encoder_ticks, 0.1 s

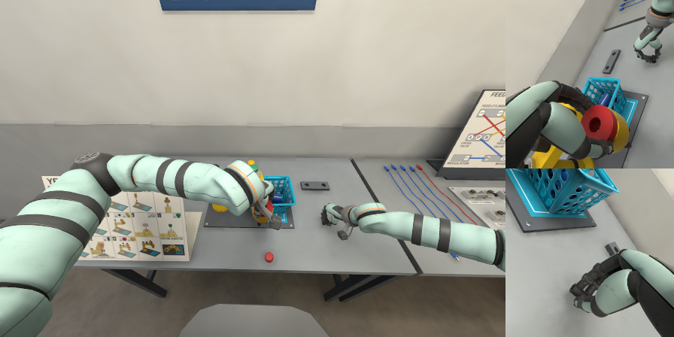R joints 44 72 -72 111 44 -41 65, 445 -271 40, 0 0 -100, 94 35 0, 7, tips 12 28 105, 21 47 106, 6 48 105. L joints 78 36 -67 127 82 -107 111, 375 -20 236, 0 1 -100, -89 45 1, 46, tips 13 -10 104, 20 -69 105, 6 -69 105. Torso joints 300. Base. Head 2 40. Camera 114 1 633, 72 2 -70, 3 -100 0
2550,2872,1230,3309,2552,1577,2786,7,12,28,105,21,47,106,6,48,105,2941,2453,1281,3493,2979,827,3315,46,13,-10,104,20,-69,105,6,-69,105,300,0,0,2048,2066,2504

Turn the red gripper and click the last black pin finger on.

2555,2877,1232,3317,2564,1577,2789,0,14,43,100,18,38,102,5,40,101,2935,2456,1285,3492,2975,839,3292,31,15,-37,98,19,-56,104,5,-53,101,300,0,0,2048,2066,2504
